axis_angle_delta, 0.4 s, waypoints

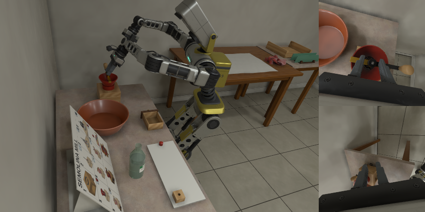R 508 -315 244, 46 25 -86, -75 -40 -52, 22. L 590 -25 199, 52 14 -84, 26 -97 -1, 38. Base. Camera 472 1246 856, -14 -81 -57, -99 9 12

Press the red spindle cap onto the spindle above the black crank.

left position: -0.8 1.5 3.7; rotation: -0.01 -0.01 -1.00 5.3; gripper: 4.4
base: 0.0 0.0 0.0
